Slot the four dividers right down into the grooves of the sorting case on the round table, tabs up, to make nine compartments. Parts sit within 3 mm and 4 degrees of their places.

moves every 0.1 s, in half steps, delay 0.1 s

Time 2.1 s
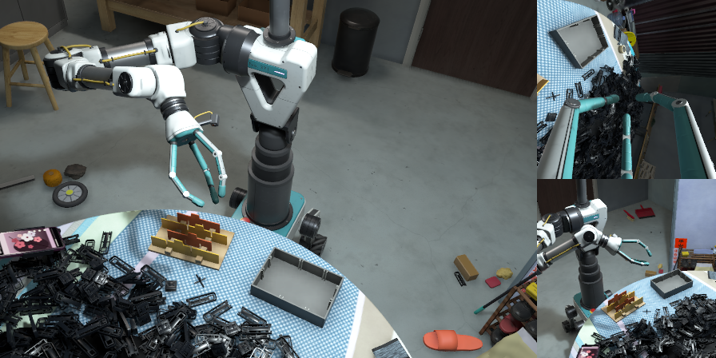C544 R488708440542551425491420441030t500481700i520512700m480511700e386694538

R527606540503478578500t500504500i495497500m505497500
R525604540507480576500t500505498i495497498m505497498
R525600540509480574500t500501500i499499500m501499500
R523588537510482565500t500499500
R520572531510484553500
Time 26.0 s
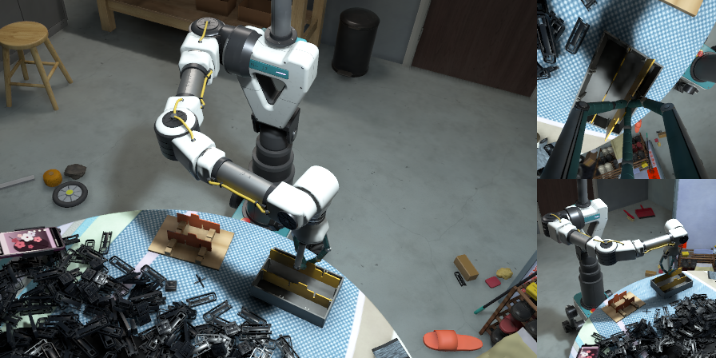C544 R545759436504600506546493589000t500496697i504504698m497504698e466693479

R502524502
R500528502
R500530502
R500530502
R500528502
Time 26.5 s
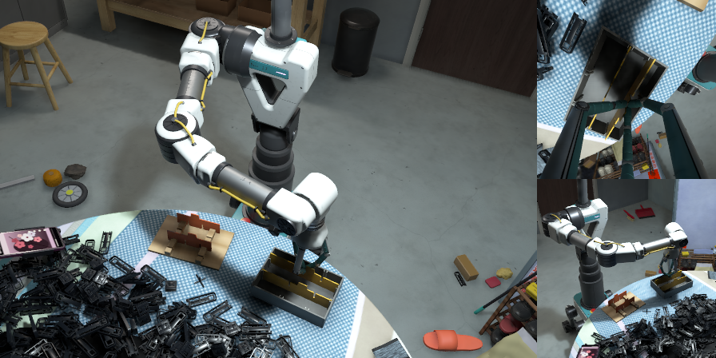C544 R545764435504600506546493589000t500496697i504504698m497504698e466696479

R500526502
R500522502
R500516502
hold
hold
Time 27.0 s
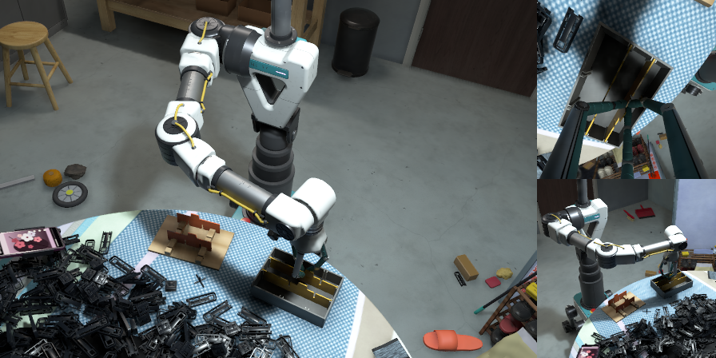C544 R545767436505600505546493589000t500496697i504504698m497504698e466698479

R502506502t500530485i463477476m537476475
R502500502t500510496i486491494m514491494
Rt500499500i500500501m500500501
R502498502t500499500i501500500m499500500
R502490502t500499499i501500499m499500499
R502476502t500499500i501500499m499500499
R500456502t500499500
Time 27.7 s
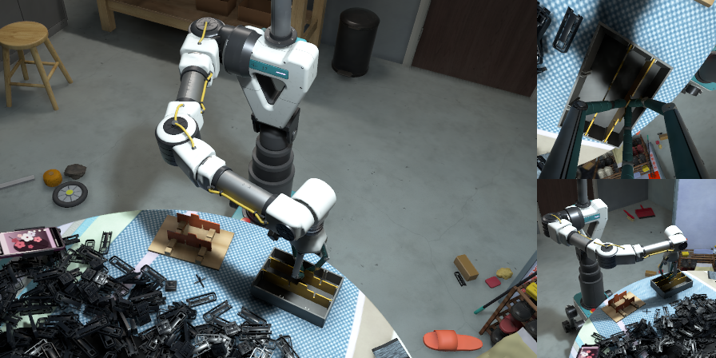C544 R545767436504600506546493589003t500492697i506506698m495506699e466697479

R496442502
R479434509500498500500
R457434515500496500500t500501500
R424446527498494502500t500499501i502501501m496501500
R396460537498492502500t500497502i503501501
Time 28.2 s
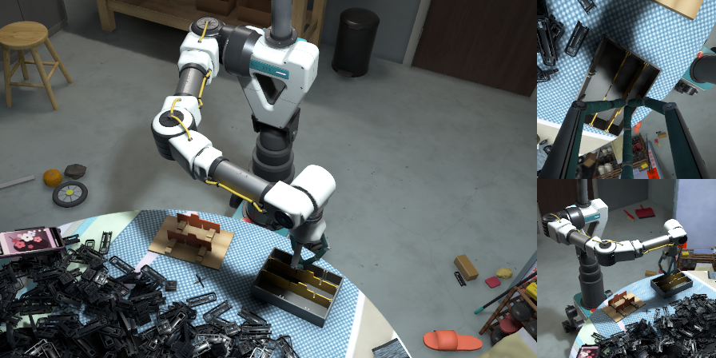C544 R542757436504600505545493589004t500492697i507506698m494506699e463693479

R373478545498490502500t500496502i504501501m496501501
R359488550498490502500t500497501
R355494550498488504500
R353498552498488504500t500499500i501500500
R355498552498488504500m499499500
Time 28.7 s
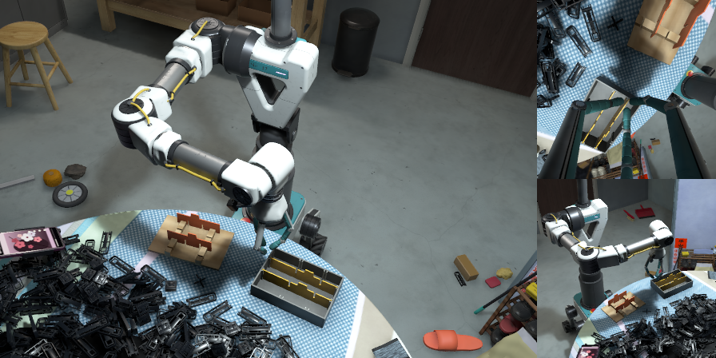C544 R514752445503600503539496592012t500488699i511507699m489507700e433691488

R355500552498490502500
R357502552498490502500
R361506549498490504500
R375510545498490504500
R394512537498490504500
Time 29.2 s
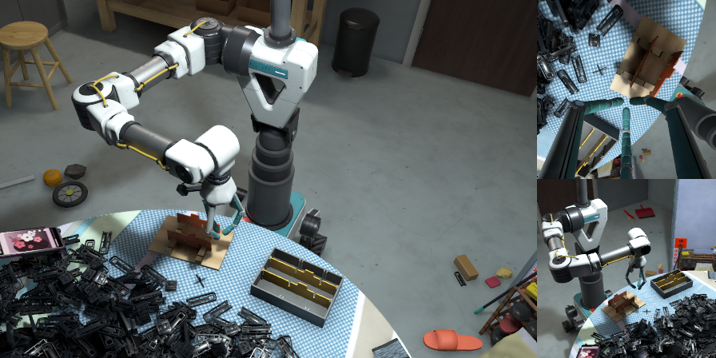C544 R488752454501600501532499595013t500487699i511507699m489506700e413692501

R428512527
R457508517
R480504507
hold
hold
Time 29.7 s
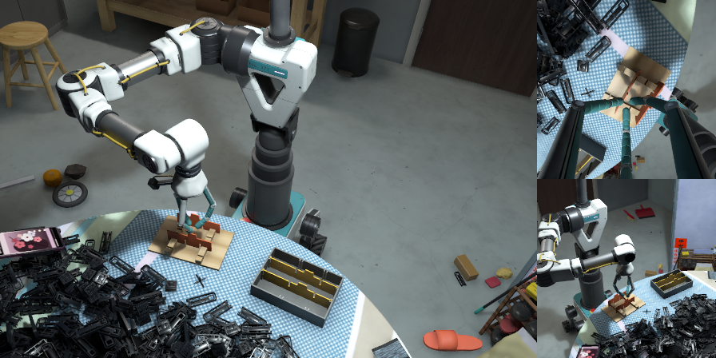C544 R472755459500600500528500596013t500487699i511507699m489506700e401693512

hold
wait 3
R504498500
R506498500
hold
hold
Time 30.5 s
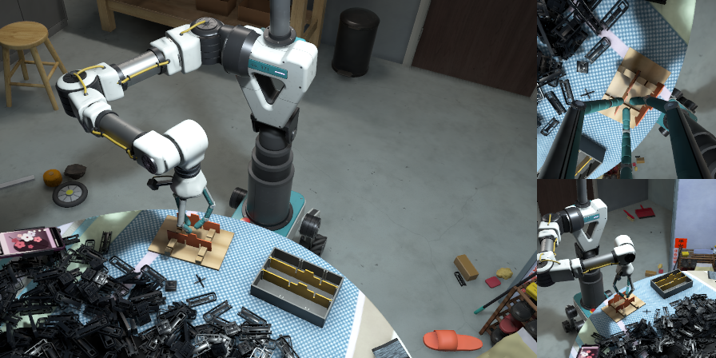C544 R472755459500600500528500596013t500487699i511507699m489506700e402693512

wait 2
R502506502
R504514502500498500500
R504526502
R504532502
R504534502
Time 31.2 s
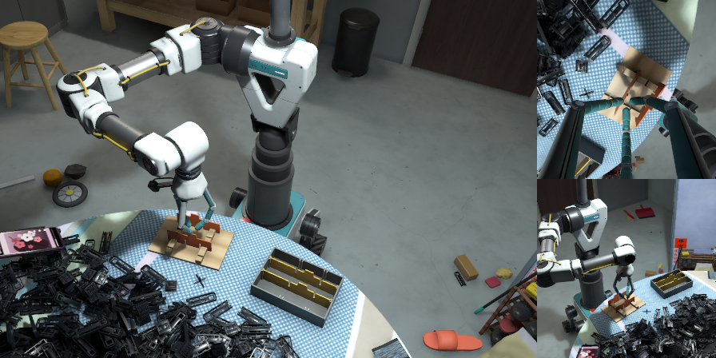C544 R472757459500600500528500596013t500487699i511507699m489506700e402694512

R502532502t500503500i498499500m503499500
R502524502t500505500i496497500m505498500
R502518502t500505500m505497500
Rt500505500i496498500m505497500
Rt500500499i496497500m505497500
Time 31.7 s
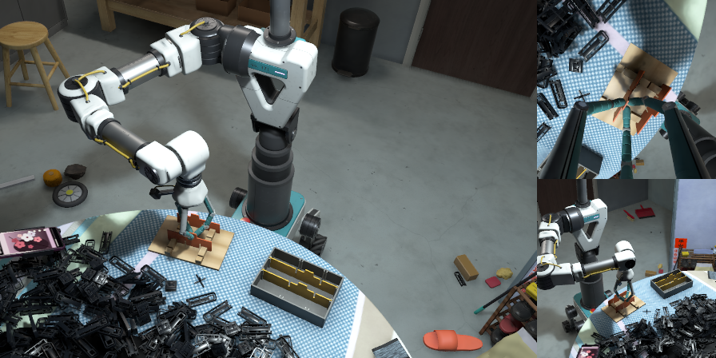C544 R472763460500600500527500596005t500491700i508505699m493505700e402697512

Rt500499499i496497500
Rt500501500i499499500m502498499
Rt500518494i481489490m521487489
Rt500534484i462478475m539477474
Rt500543475i450471462m551470460
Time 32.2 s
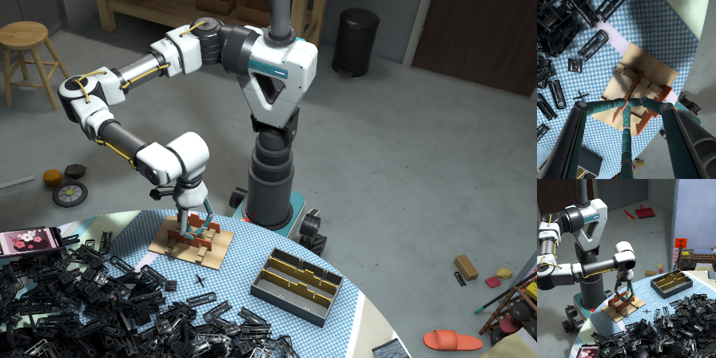C544 R472764460500600500527500596000t500493699i505503699m497503700e402697512

Ri451471463m550470461
R502492502t500540478
R502482502
R502466500
R502448500
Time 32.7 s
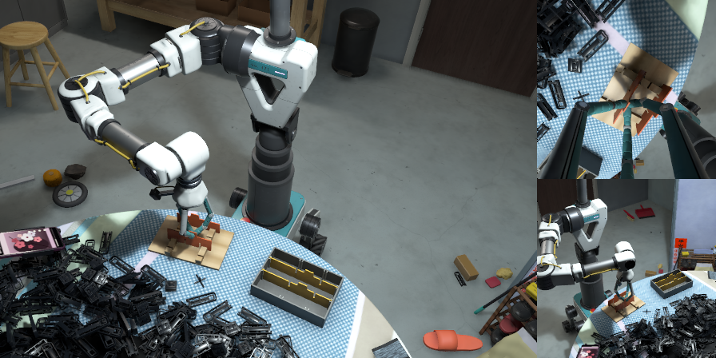C544 R472763460500600500527500596000t500495697i504504698m497504699e402696512

R504434500
R506424500500498500500
R512426497500494500500
R528434492500484500500
R551448481500470500500
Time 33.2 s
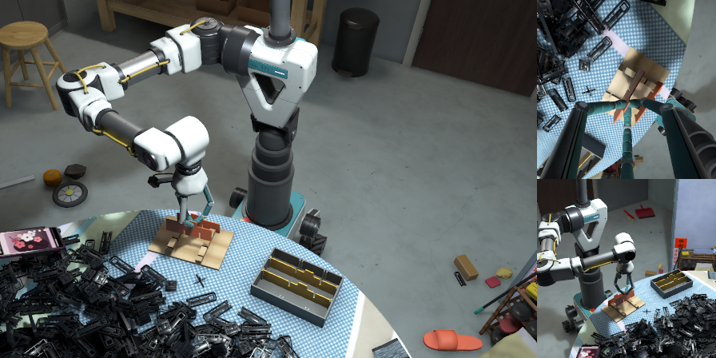C544 R473751459500600500526500596000t500495697i504504698m497504699e402691511

R582468470502452500500
R607484459502438500500
R627494451502426502500
R637496447502420502500
R641498444502418500500
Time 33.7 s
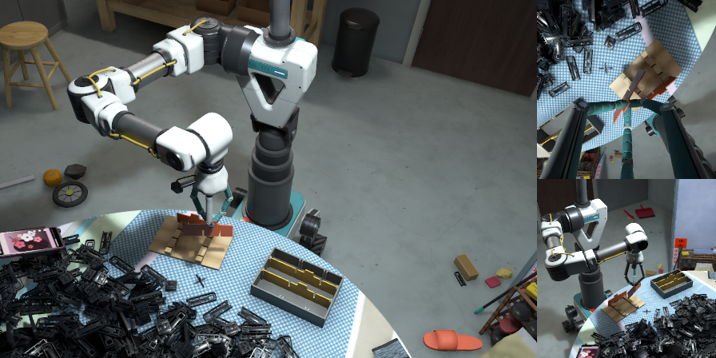C544 R488745453500600502494498600000t500495697i504504698m497504699e415688499

R643500444500416500500
R641502444500416500500
R641506446500416500500
R639514449500418502500
R629520451500424502500
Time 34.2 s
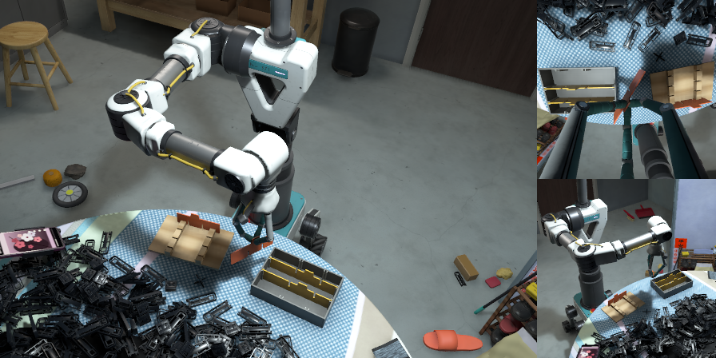C544 R516745442498600503440497580000t500495697i504504698m497504699e442685484

R613522458500432500500
R588520468500448500500
R557518480498466500500
R531512490498482500500
hold
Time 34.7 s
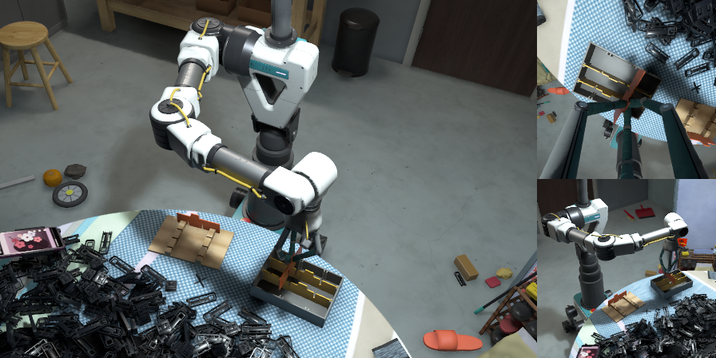C544 R538750433496600502411495546000t500495697i504504698m497504699e466685479

R504500500
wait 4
R500498502
hold
hold
R500500502502500504500
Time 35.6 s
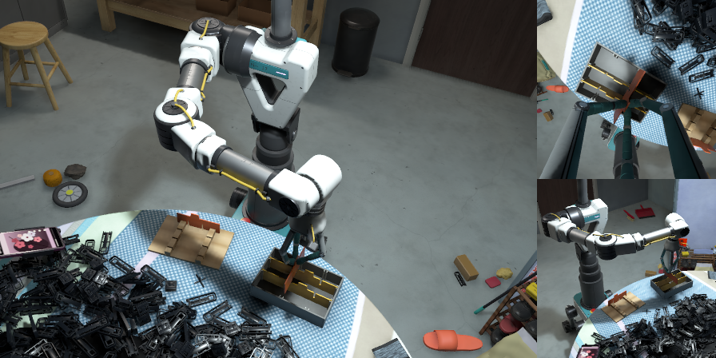C544 R539750433496600502410496544000t500495697i504504698m497504699e466686479

R500504500507502508500
R502508500509502509500
R502512500509502509500
R502514500507502508500
R500516500
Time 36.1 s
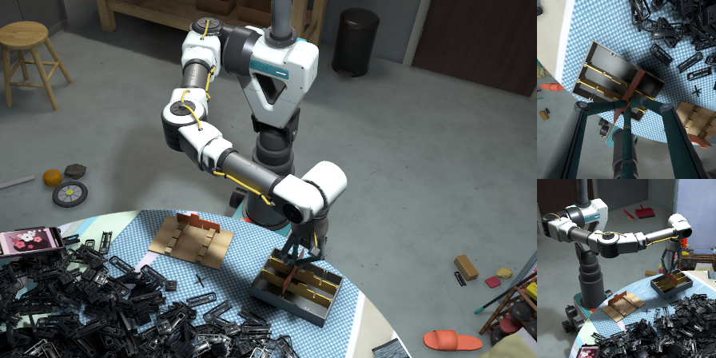C544 R538752433491599507411489545000t500495697i504504698m497504699e471686478

R502516500
R500516500500500502500
R502512502
R502510502
hold
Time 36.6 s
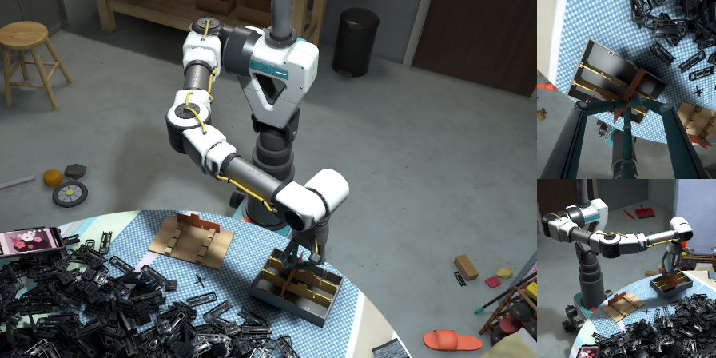C544 R538755433489599508412487545000t500495697i504504698m497504699e473687478

R500502502
hold
hold
R500500502
R500504502500502500500
R500510502
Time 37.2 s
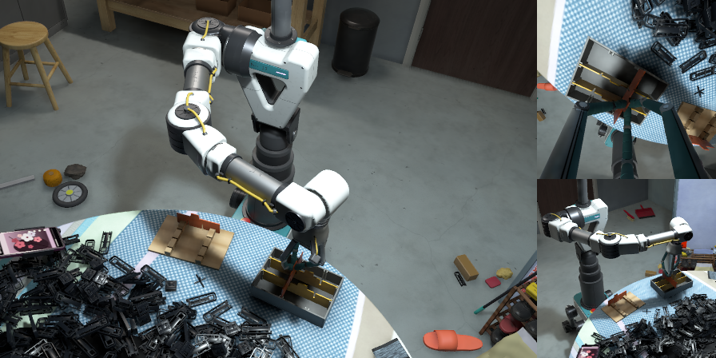C544 R538756433489599508412487545000t500495697i504504698m497504699e473687478

R500518502
R500524502
R500528502
R502530502
R502530502
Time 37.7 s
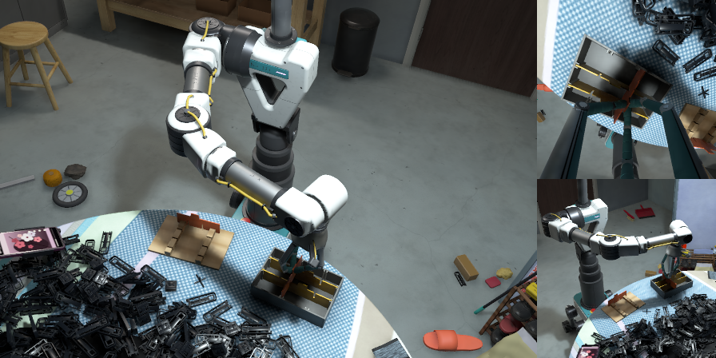C544 R538761433489599508412487546000t500495697i504504698m497504699e472690478

R502528500
R500526500
R500522502
R500516502
hold
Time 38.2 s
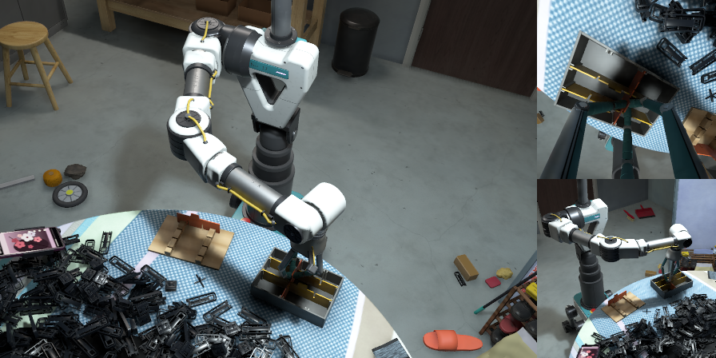C544 R538765433489599508412487546000t500496697i504504698m498504699e473692478

hold
R500504502t500530485i462476475m539475474
R500500502t500510496i486491494m514491494
Rt500499500i500500501m500500501
R502498502t500499500i501500500m499500500
R502492502t500499499i501500499m499500499
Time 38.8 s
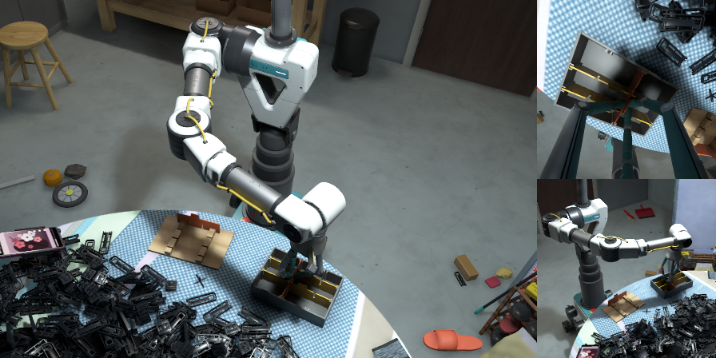C544 R538765433489599508412487546001t500494697i505505700m496505701e473692478

R502480502t500499500i501500499m499500499
R500462504500498500500t500498500i502501499m498501499
R494448506500494500500t500498500
R477442518500482498500
R458442529498468498500t500499501i502500501m496501501
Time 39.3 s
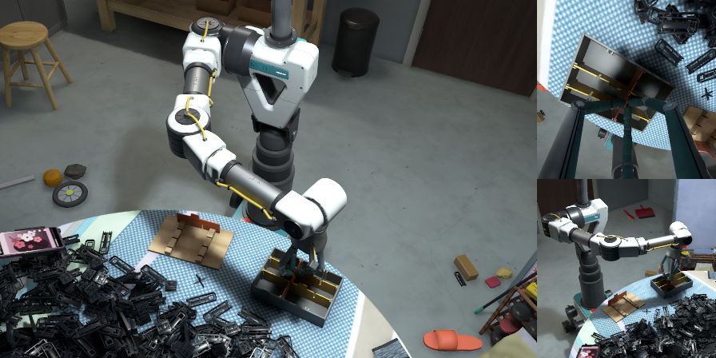C544 R538761433489599508412487545006t500491697i508506698m494507699e472690478

R433454545498450496500t500499502i503500501
R412466558498434496500t500498502m496500500
R396482569500422496500t500498501
R389490576500414494500
R387496578502412494500t500499500
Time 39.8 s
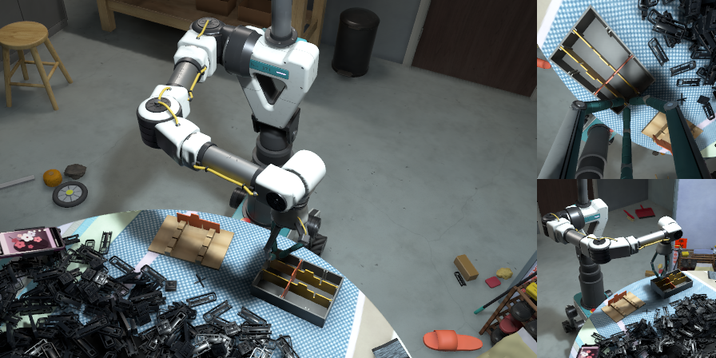C544 R525752441490599502401490512012t500488699i511507699m489507699e453686481

R387498578502412494500
R387500576504412496500
R387500574504412496500
R387500574504412496500
R387500574506412496500
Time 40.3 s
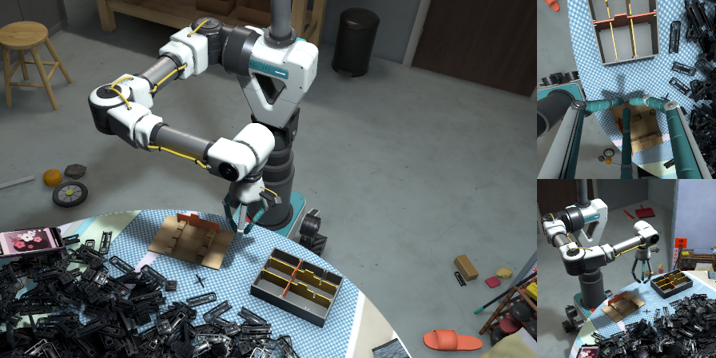C544 R500752457495600497415494448013t500487699i511507699m489507699e419687496

R389504574506412496500
R392508569506414498500
R406512562506424498500
R423512551506436498500
R448510536504456500500i501500500
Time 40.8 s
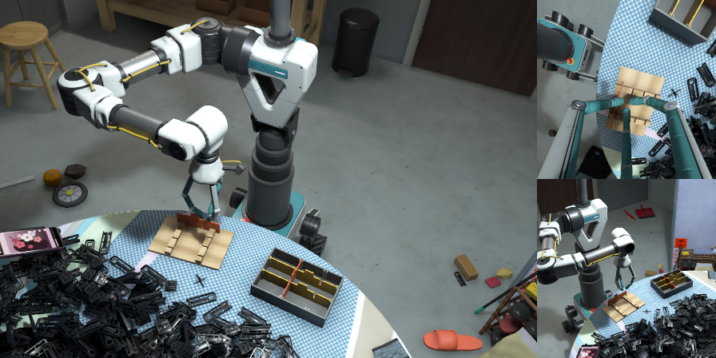C544 R479754470500600498454498411013t500487699i511507699m489507699e402690512

R469508520502472500500
hold
R496500504
hold
hold
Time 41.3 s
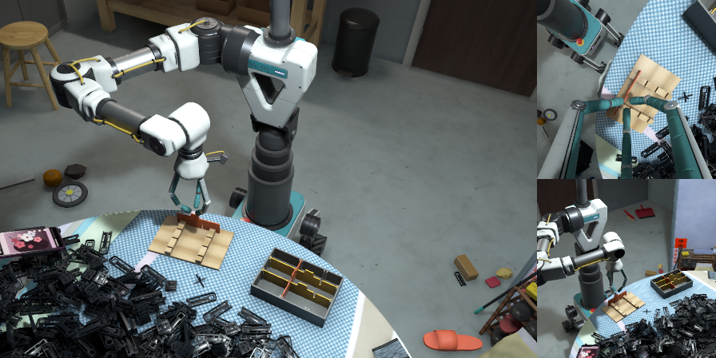C544 R472755474501600499473499404013t500487699i511507699m489507699e396692519

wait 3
R504498500
hold
hold
R502506500
R502512498
R500524498502500502500
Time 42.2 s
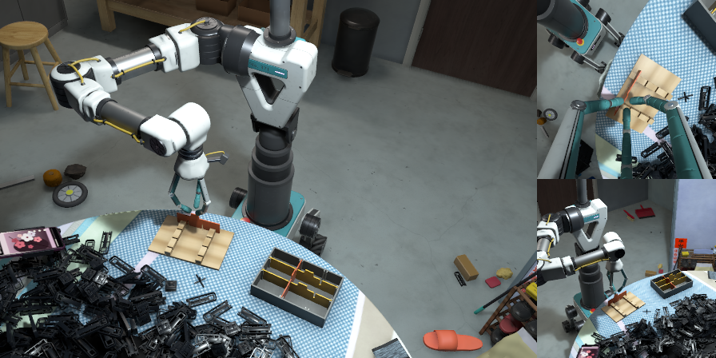C544 R472756474500600499473500404013t500487699i512507699m489507699e396692519

R500532498
R502536500
R502532502t500502500i498499500m502499500
R502524502t500505500i496498500m504497500
R502516500i496498500
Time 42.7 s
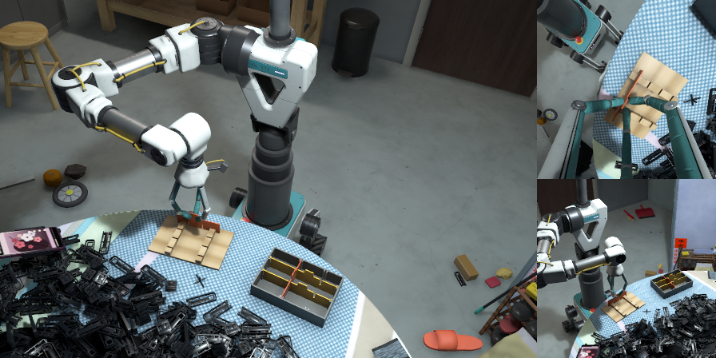C544 R472763474500600500473500404009t500490699i510506699m490506699e396695519

R502508500t500505500i496498500m504497500
Rt500499500i496497500m504497500
Rt500499500i496497500m499500500
Ri496497500m499500500
Rt500518493i482489490m520489490
